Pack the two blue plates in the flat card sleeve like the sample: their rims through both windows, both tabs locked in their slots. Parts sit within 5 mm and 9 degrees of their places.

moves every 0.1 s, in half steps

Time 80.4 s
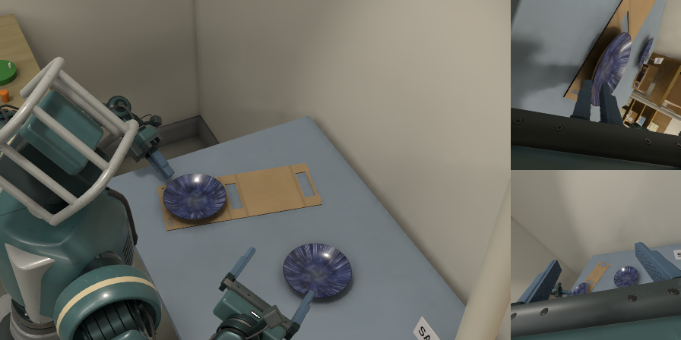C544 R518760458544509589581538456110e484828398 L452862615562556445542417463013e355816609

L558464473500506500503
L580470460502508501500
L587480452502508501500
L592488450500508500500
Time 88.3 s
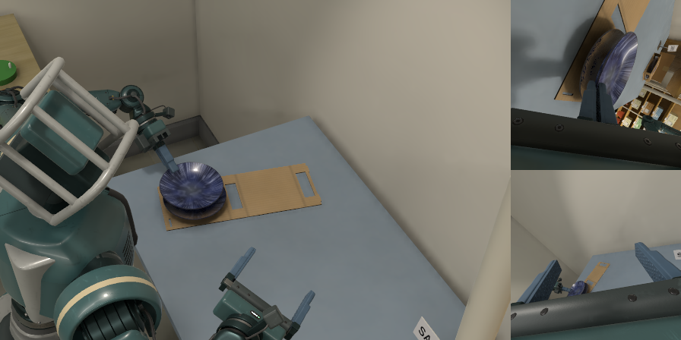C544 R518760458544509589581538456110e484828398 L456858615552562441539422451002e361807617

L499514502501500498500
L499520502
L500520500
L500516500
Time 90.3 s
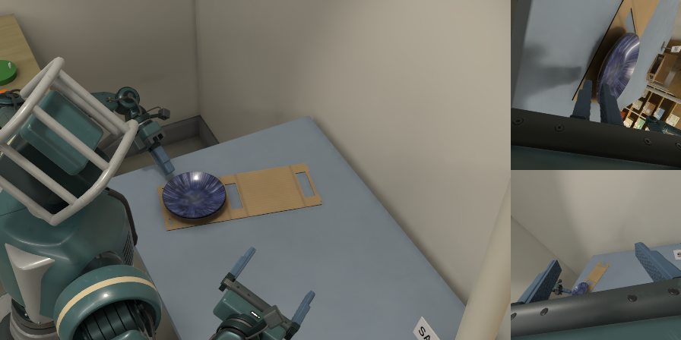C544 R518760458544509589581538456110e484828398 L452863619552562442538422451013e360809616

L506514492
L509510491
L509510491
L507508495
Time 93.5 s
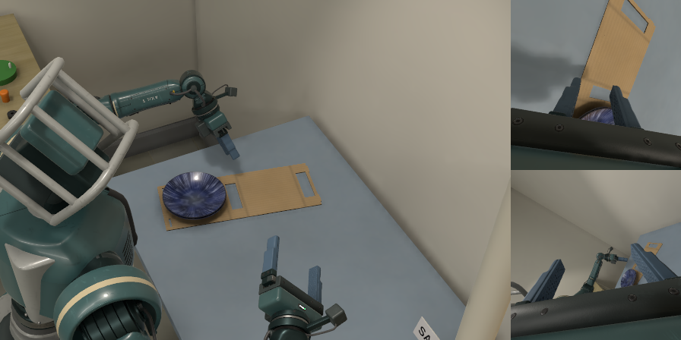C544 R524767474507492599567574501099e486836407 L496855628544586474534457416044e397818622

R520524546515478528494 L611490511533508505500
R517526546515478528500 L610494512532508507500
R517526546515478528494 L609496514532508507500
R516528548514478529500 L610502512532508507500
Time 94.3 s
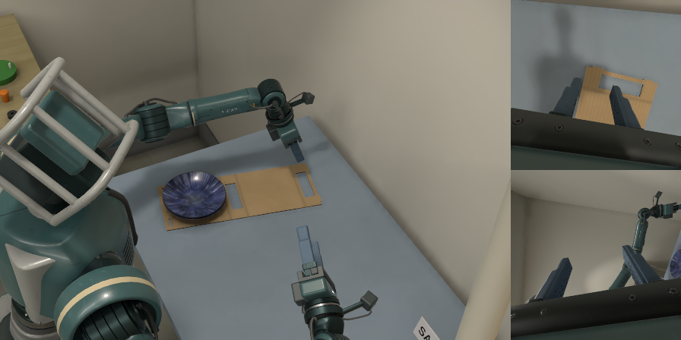C544 R531779495484469594526590535076e488844424 L536859632532594505524497403044e445809607

R508532555512478530494 L521524504510502503500
R507532557509478531500 L504516504504500500500
R505532558509480531494
R503530557509480531500
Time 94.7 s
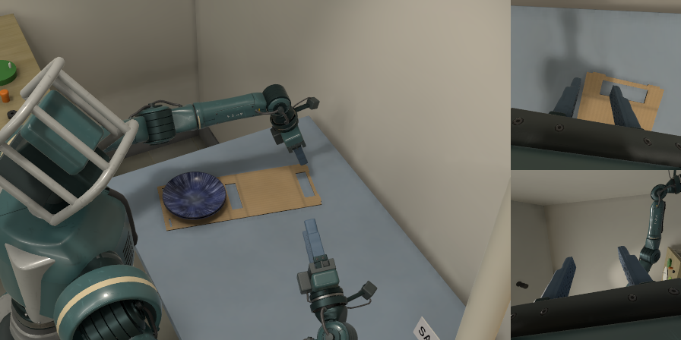C544 R532786507478457588499590544064e487848434 L537861632532595508523500403044e449808605

R501532556509480531495
R501530556506480532500
R499530555506480532494
R496530556506480532500
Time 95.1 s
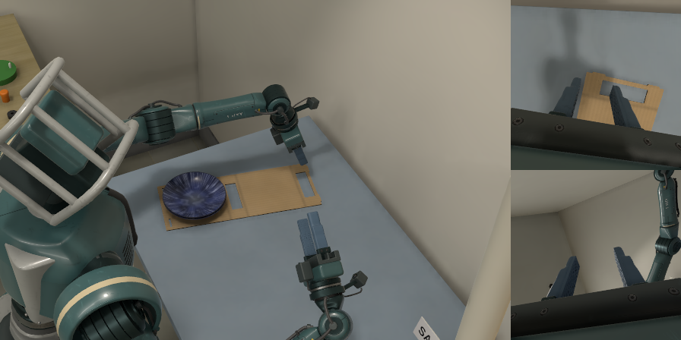C544 R533792519477447581471584547053e485851444 L537861632532594508523500403044e449808605

R496530556506480532494
R495528555504480533500
R493526555502480532494e483508543
R490528555502480532500
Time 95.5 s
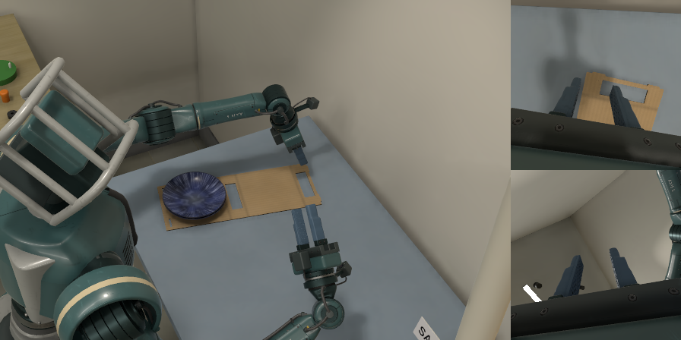C544 R532797529479440577449574544040e482853453 L537861632532594508523500403044e449808605

R491526554502480532494
R489526553501480534500
R488524550499480533496
R488524550497480532500
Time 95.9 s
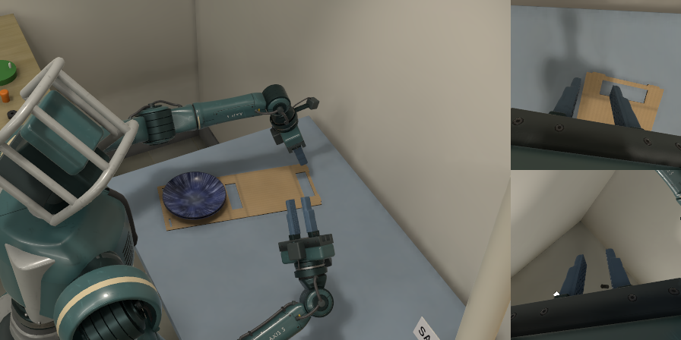C544 R529803541483434573425556534030e478853460 L537861632532594508523500403044e449808605

R489522548497482532500
R488520547496482534500
R485520548496480534500
R486520547495480533500
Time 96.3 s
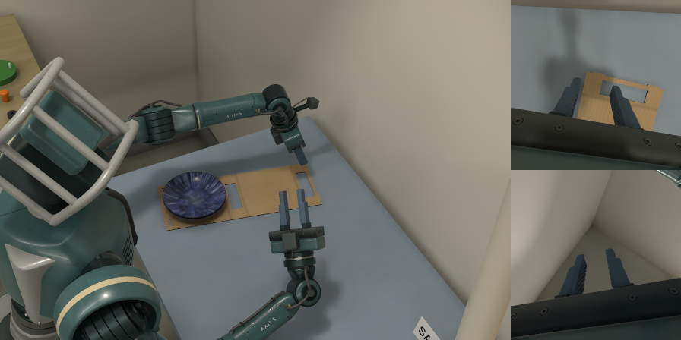C544 R526808552490431572409536521030e475854465 L537861632532594508523500403044e449808605

R487520545493482532500
R485518544490482533500
R485518544490480533500
R486518542490480533500
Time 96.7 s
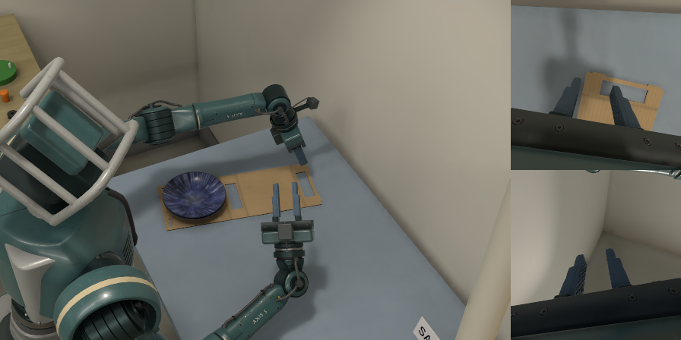C544 R523812561496434575401514507030e473854467 L537861632532594508523500403044e449808605

R487518540490482533500
R483518538488482532500
R483518538487482531500e494500504
R484518537485482530500e497500501
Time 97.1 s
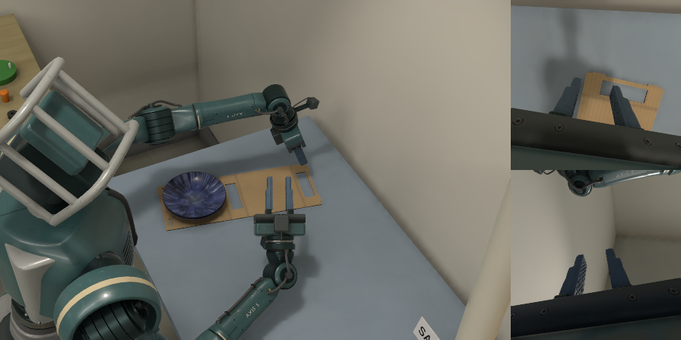C544 R520815568500439579400493495030e472854469 L537861632532594508523500403044e449808605

R485518535485482530500
R483520534483482530500
R484522532481484529500
R485526530480484530500
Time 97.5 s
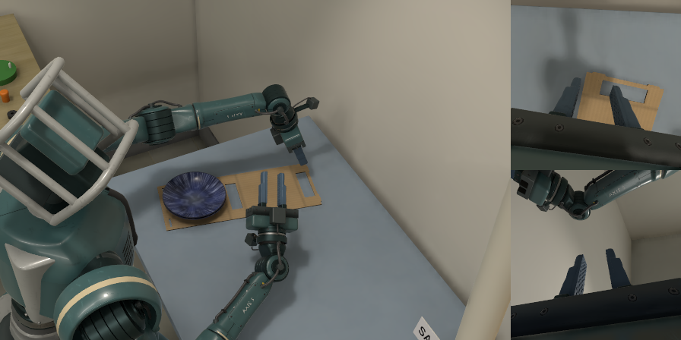C544 R517820576502450587407467484030e473854467 L537861632532594508523500403044e449808605

R484528528479484528500
R486528520481486524500
R487526512483488521500
R491522504487492516500
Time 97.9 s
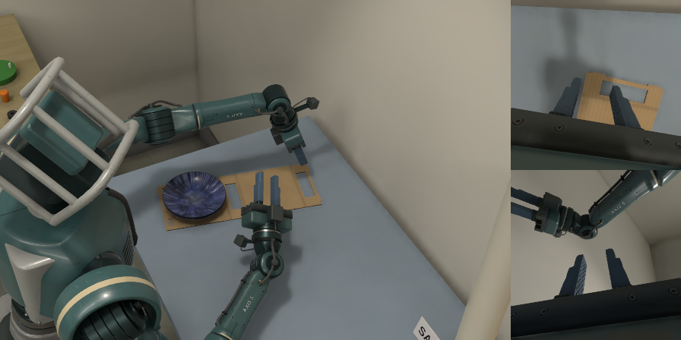C544 R513826580501462592416449480030e478853464 L537861632532594508523500403044e449808605

R495514502492496507500
R497506501496498503500
hold
hold
L500502500
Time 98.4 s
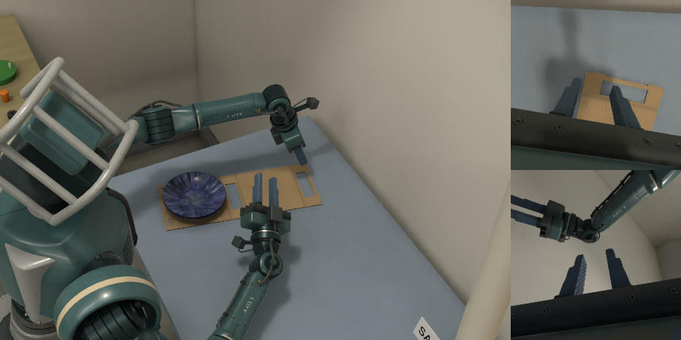C544 R513827580501464593418447480030e480852462 L537861632532594508523500403044e449808605

L500508500
L500518500
L501532503
L500542504
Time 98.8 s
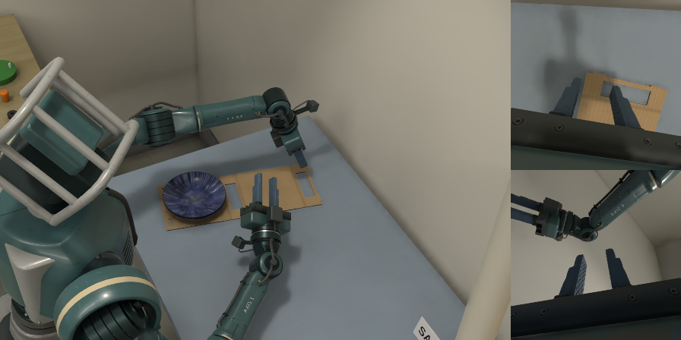C544 R513827580501464593418447480030e480852462 L537865632532595508523500403044e449809604

L500540504
L499530502
L500520500
L500512500
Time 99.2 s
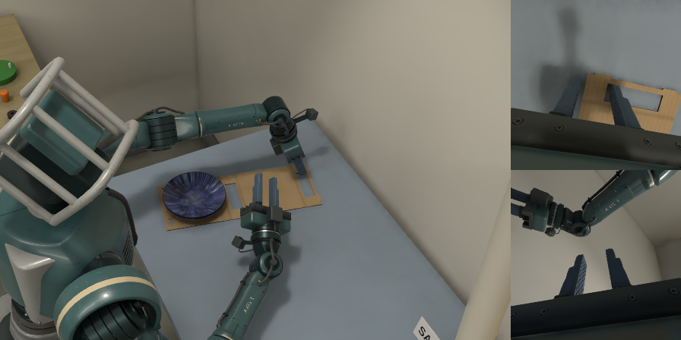C544 R513827580501464593418447480030e480852462 L537872633532595508523500403044e451810602

L500506500
hold
L500500500500500500496
hold
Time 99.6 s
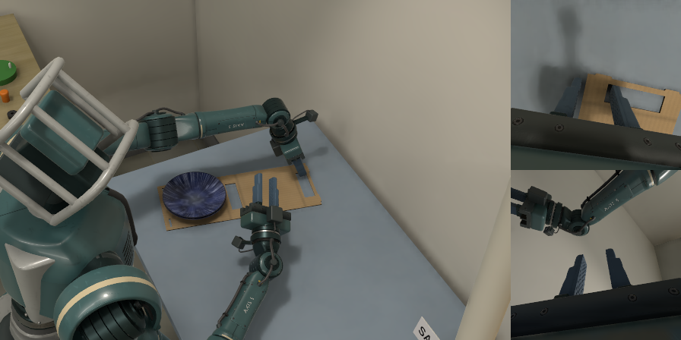C544 R513827580501464593418447480030e480852462 L537873632532595508523500403040e451811601

L500500500500500500496
hold
L500500500500500500496
hold
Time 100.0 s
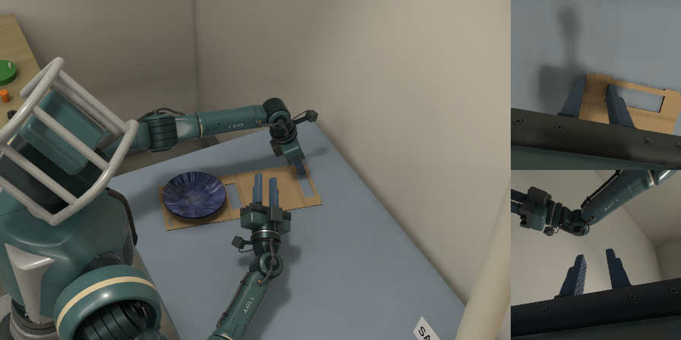C544 R513827580501464593418447480030e480852462 L537873632532595508523500403032e451811601

L500500500500500500496
hold
hold
hold
L500492500502500496506
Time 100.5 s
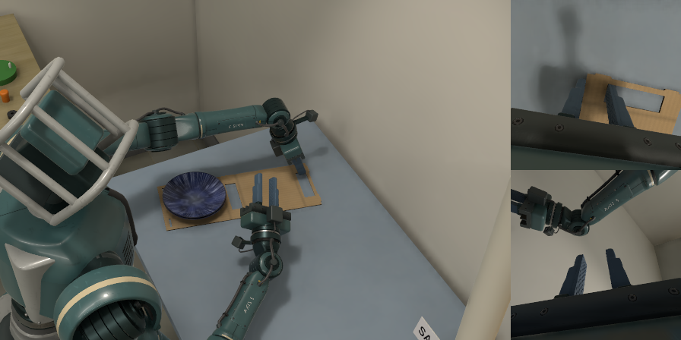C544 R513827580501464593418447480030e480852462 L537872632532594508523500403031e451811601

L500480500503500490500
L496462498505500480500
L493446496506502470500
L488438496508502466500e416532543
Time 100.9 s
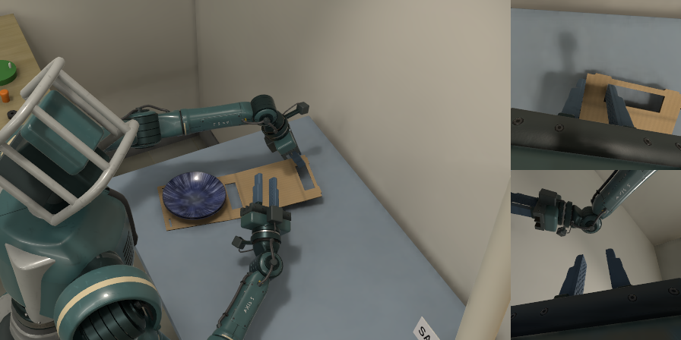C544 R513827580501464593418447480030e480852462 L536863632547587512523500403031e440815609

L483434494508502466500
L479434492507502463500
L476436490507502463500
L471436490507500463500
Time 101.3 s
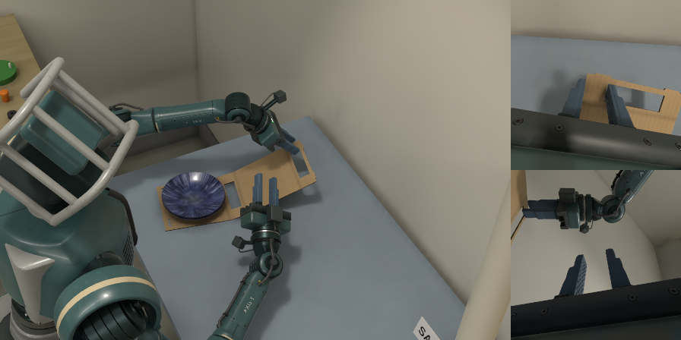C544 R513827580501464593418447480030e480852462 L532850631568571517523500403031e423820616

L470438489507500463500
L465442489508500462500
L461446489510502462500
L457448488509502464500
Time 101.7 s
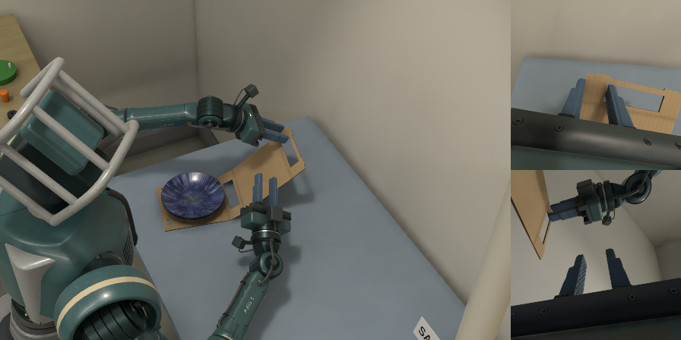C544 R513827580501464593418447480030e480852462 L525837630585549521523500403031e406822619

L455452487508502466500
L455460487507500468500
L459466488506500470500e441528480
L469476491504502478500e458530477
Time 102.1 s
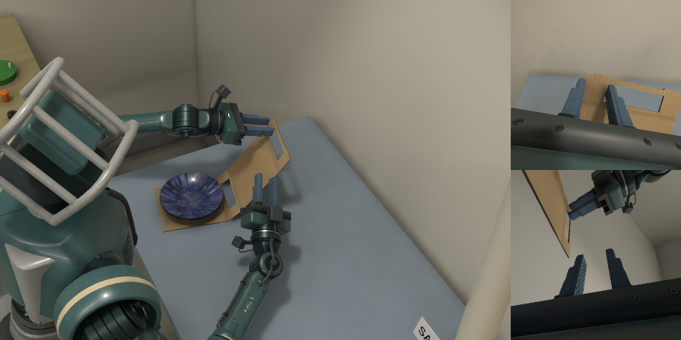C544 R513827580501464593418447480030e480852462 L517830627593529522523500403031e392826617

L482484496503500486500e476524481
L492492498e489514490
hold
L500500500500500500500
hold
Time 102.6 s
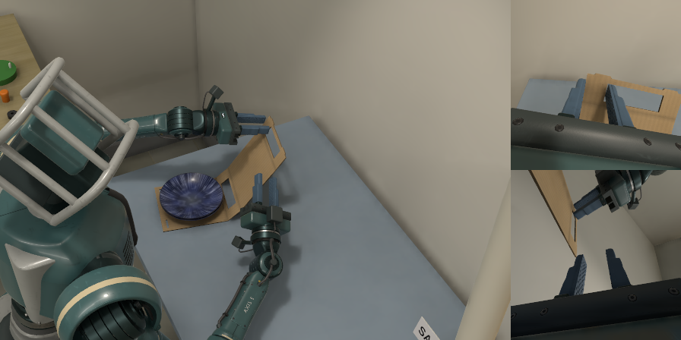C544 R513827580501464593418447480030e480852462 L514828627595523523523500403031e389829615

hold
R504502504
R511506510
R521508521499500502500
R530512530
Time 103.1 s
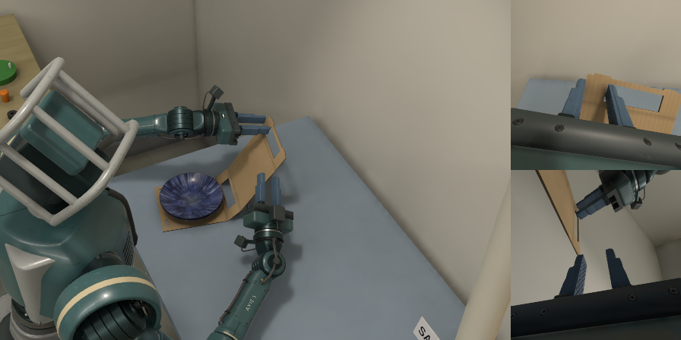C544 R515828582501464593418447480030e481851465 L514828627595523523523500403031e389829615

R534512539500502504500
R532512543
R522502542
R513494538
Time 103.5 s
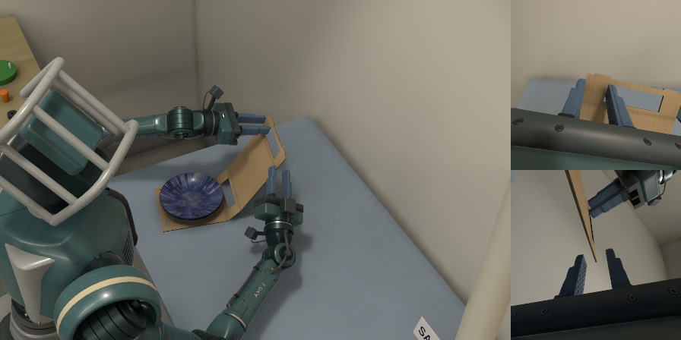C544 R522830590502464593419445481030e482847475 L514828627595523523523500403031e389829615

R504490533
R503490530
R500492522
R500496513
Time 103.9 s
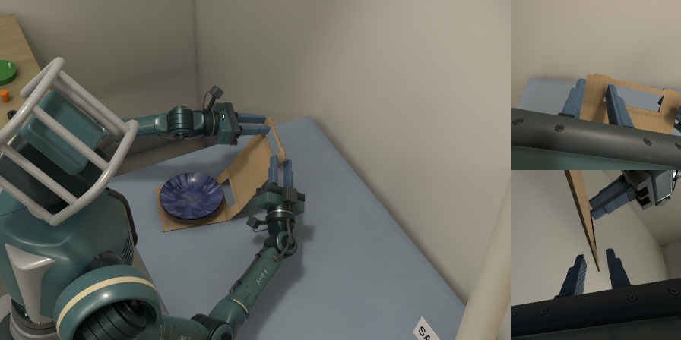C544 R522828597502464593419445481030e483844481 L514828627595523523523500403031e389829615

hold
hold
R500500500
R500500500500500500470
hold
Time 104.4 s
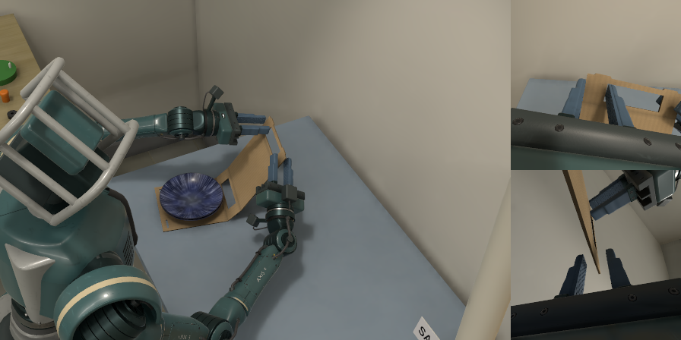C544 R522828597502465593419445481030e483843482 L514828627595523523523500403031e389829615

hold
hold
hold
hold
